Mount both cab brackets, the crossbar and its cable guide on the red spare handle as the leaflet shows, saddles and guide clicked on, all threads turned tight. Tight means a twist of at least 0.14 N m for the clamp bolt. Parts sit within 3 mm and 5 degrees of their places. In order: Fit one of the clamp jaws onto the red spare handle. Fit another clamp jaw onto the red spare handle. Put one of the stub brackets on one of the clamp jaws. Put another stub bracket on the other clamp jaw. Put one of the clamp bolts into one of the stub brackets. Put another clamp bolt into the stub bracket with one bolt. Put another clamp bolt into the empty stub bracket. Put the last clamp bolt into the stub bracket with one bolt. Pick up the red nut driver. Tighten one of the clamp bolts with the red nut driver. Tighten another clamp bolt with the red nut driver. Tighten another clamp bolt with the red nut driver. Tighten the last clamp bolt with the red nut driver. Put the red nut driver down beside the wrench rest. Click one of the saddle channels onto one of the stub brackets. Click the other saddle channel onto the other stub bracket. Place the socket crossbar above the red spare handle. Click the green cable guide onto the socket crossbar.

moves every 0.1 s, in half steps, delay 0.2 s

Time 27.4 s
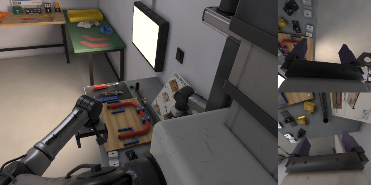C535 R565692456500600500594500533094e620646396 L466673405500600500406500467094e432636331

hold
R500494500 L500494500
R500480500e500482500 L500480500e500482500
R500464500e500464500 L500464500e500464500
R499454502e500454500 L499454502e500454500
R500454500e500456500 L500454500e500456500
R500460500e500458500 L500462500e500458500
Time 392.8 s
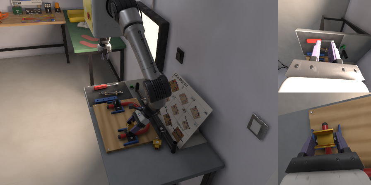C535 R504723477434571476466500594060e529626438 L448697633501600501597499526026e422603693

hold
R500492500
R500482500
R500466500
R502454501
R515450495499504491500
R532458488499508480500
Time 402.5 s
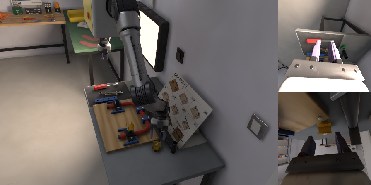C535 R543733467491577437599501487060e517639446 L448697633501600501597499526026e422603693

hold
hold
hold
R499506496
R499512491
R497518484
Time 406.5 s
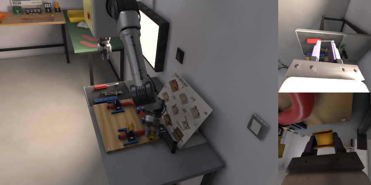C535 R531728474480579442593533513046e518637444 L448697633501600501597499526026e422603693

R428474599530454558500
R429480600534454557500
R429482600538454554500
R428482599541454551500
R428484599543454550500
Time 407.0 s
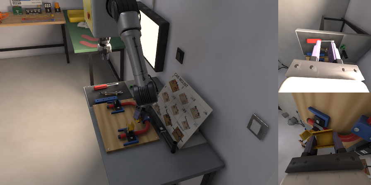C535 R509721502459579454545561565046e519643452 L448697633501600501597499526026e422603693

R427484601548454549500
R429482602549456546500
R428482599552458545500
R430484598553458541500
R439490586549464535500
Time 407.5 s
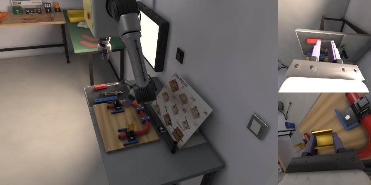C535 R489716529442575468488532594046e519651466 L448697633501600501597499526026e422603693

R449496571541470528500
R468502548528480517500
R481504527517490511500
R491502512509496505500
hold
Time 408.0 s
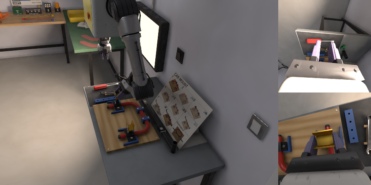C535 R479716543434571475465500594046e517655478 L448697633501600501597499526026e422603693

hold
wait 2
R502506501
R504514501498502499500
R504520501
R501524503
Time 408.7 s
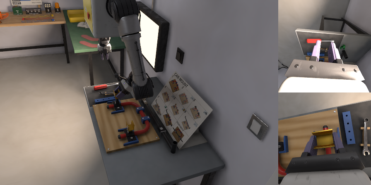C535 R479717543434571475465500594046e517655478 L448697633501600501597499526026e422603693

R502526501
R502522501
R500518500
R500514500
R500514500
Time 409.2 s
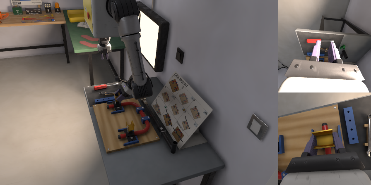C535 R479723543433570475466500594046e516656481 L448697633501600501597499526026e422602693

R500516500
hold
hold
R500508500
R500502500
R500498500
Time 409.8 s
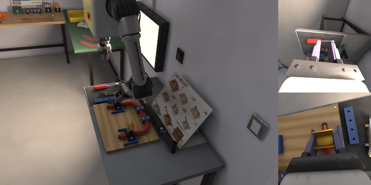C535 R479723543433570475465500594046e516656481 L448697633501600500597499526026e422603693

R500496500
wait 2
R502498501
R504500501
R506500502
hold
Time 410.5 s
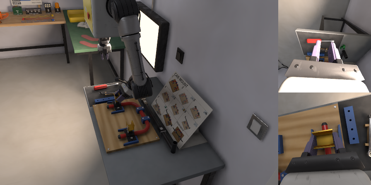C535 R479723543434571476466500594046e516656481 L448697633501600501597499526026e422602693

R506500502
hold
R504500501
R502502501501502498514
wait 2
R500500500
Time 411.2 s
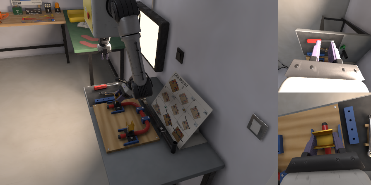C535 R480723543434571476465500594050e516656481 L448697633501600501597499526026e422602693

hold
hold
hold
hold
R500494500
R500484500
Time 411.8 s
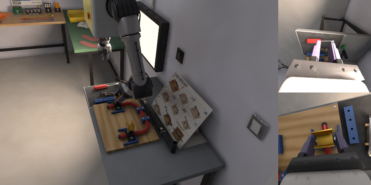C535 R480723543434571476466500594060e516656481 L448697633501600501597499526026e422603693

R500468500
R503458499498500499500
R511450498496506494500
R523450496491512488475e505492474
R545464487485526477500
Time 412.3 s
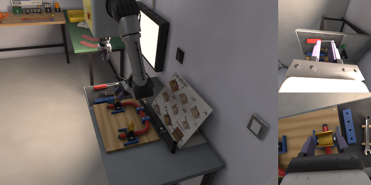C535 R480716543434571476466501594060e518655477 L448697633501600501597499526026e422602693

R566480482476540466500
R590500475472556456500
R604514472474566450500
R607520469476572449500
R609520470480576450500
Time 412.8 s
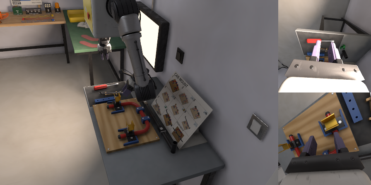C535 R500711538454587484513525596038e520650466 L448697633501600501597499526026e422603693

R610520472487578453500
R610520472494580453500
R601518473498574459500e474492471
R587516477502566465500
R564512483503550474500
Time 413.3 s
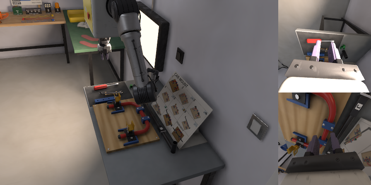C535 R527715532484599495576516563035e517646457 L448697633501600500597499526026e422602693

R543506488504532484500
R521504495503514492500
R505502498501504496500
hold
R500500500
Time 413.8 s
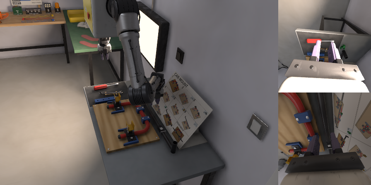C535 R539717528500600500594500534035e514646454 L448697633501600501597499526026e422603693

hold
hold
hold
R500508500
R500516500
R501528503
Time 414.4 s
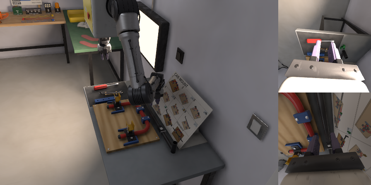C535 R539717528500600500594500534035e514646455 L448697633501600501597499526026e422603693

R501538503
R502550501
R502556501
R502556501
R499554502498500499500
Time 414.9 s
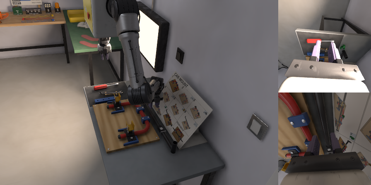C535 R540727528500600500594500534035e513649459 L448697633501600501597499526026e422603693

R500550500
R502544501500500500500
R503536499
R500528500
R500518500
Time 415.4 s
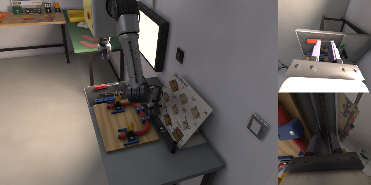C535 R540742529500600500594500534035e512652465 L448697633501600501597499526026e422603693

R500510500
hold
R499502502
R499500502500500500465
R500500500
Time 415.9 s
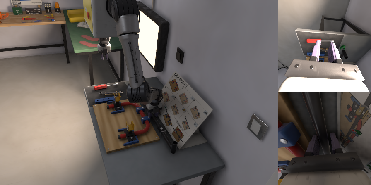C535 R540745529500600500594500534035e512653467 L448697633501600501597499526026e422603693

hold
hold
hold
hold
hold
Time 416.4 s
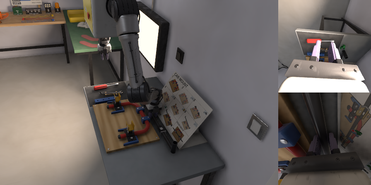C535 R540745529500600499594500535024e512653467 L448697633501600501597499526026e422603693

hold
R502492501 L503498486498494499524
R500482500 L505496468499486497500
R491462497 L509494441498476493500e503544480
R478444490 L511492419498466489500e501562468
R459424483 L514490399494458487500
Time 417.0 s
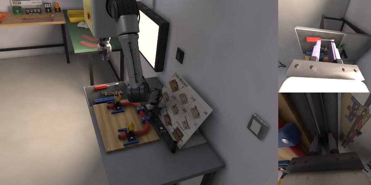C535 R539741528500600499594500534023e512652465 L449696627503600500593497535037e422607691

R442418479 L516488387492454486500
R427422473 L518486381492452486500
R417430470 L515486382490450486500
R410436467 L515488382488450485500
R405440468 L515488382488450487500
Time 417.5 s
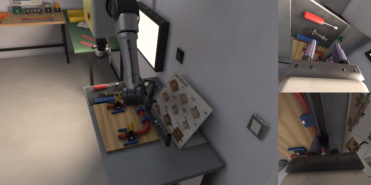C535 R525724523500600499594500534023e505645449 L453693600515599498573491568050e418630673

R404448465 L515486382486452486500e474566386
R406458466 L515486384486454486500e475554387
R417474470 L515486395485458488500
R434488478 L512488409486464491500
R457498484 L509492435490474492500
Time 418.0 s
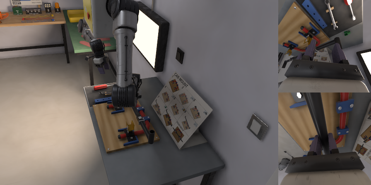C535 R498710513500600499594500534023e493636437 L458689566530595495531495595050e410646643

R477502492 L507496458493482495500
R492502497 L505498481
L502498494498498499500
hold
R499494502
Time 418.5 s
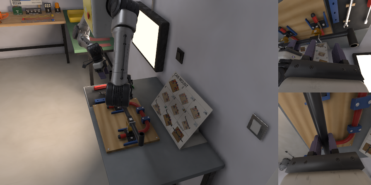C535 R492712510500600500594500535023e490634435 L460688556534594495516500599050e408649631

hold
hold
hold
R500500500
R500506500
R499514502
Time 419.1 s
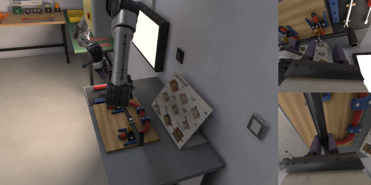C535 R492712511500600500594500535023e490634435 L459688556534594495516500599050e407648632

R497518501
R497522501500498500500
R500522500
R500518500
R500514500
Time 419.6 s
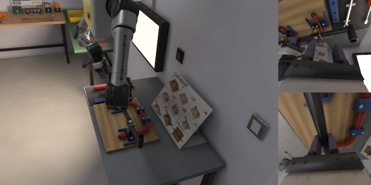C535 R492718511500600500594500535023e489636437 L459688556534594495516500599050e408649632

R501508498
R501502498
hold
hold
R500502500500500500514
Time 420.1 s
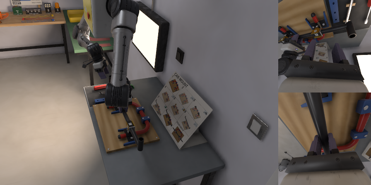C535 R492721511500600500594500535023e489637439 L459688556534594495516500599050e408648632

hold
hold
hold
L500500500
hold
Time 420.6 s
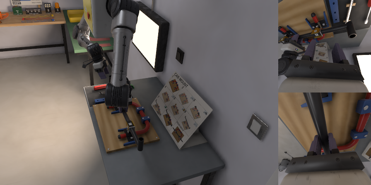C535 R492722511500600500594500535037e489638439 L459688556534594495516500599050e408648632

hold
hold
R500494500 L504502506501512498477
R501484498 L510504514503526497500
R498472499501502498500 L518508528508546496500e546506555
R493460495503508499522 L523510536508564495500e564502575
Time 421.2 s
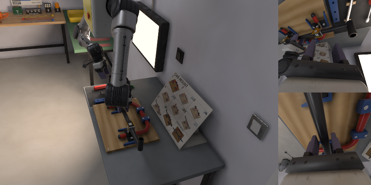C535 R492720511500600500594500535037e489637438 L460688558534594493525498597048e410649635

R483452489504524495500 L528512546510578491500e578494590
R472446483506540489500 L529512549511586487500e582484596
R456442475512560485500 L530514551513590483500e585474595
R446440467517574483500 L530514551512590479500e583464592
R439440463520582482500 L530514551511588476500
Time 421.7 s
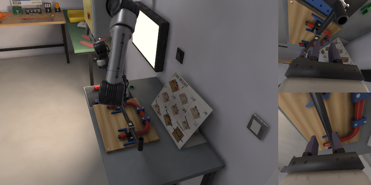C535 R484705506509599505600491499055e480628430 L468692571533591476586482548027e429646658

R439442463523584483500 L531512550511586474500
R444448467526576486500 L528512546510578474500
R452454469526564488500e428414487 L524512539509568476500
R453456472525560490500e480436478 L524514541507566475500
R453456472527560491500e530462470 L528522544507572469500
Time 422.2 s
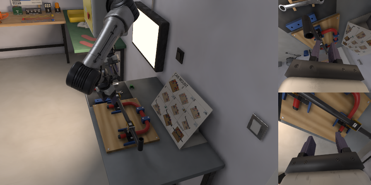C535 R469691497529595514574488433059e456604423 L475695583531587461588459478027e447634677

R458458474529558491500e544476473 L533532550509578463500
R467468479521544495500e531486484 L530542551509580458500
R480480486514528497500e519492490 L529548553508580454500
R491492495507512498500 L531552554509580452500
L532554552508578450500
